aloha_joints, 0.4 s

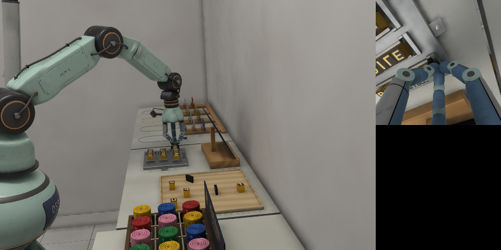R joints -42 52 69 -7 52 15, 450 422 848, 1 1 -100, 87 50 1, 0, tips 0 -6 146, 9 5 147, -5 4 146. Torso joints 268. Base. Camera 404 -1138 1326, 6 96 -25, 99 -8 -6
[-0.726, 0.911, 1.202, -0.119, 0.913, 0.267, 0.00, 0.000, -0.006, 0.146, 0.009, 0.005, 0.147, -0.005, 0.004, 0.146, 0.268, 0.000, 0.000, 0.000]

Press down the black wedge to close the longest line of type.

[-0.723, 0.930, 1.199, -0.116, 0.902, 0.263, 0.06, 0.000, -0.016, 0.151, 0.007, 0.004, 0.147, -0.015, 0.002, 0.149, 0.267, 0.000, 0.000, 0.000]
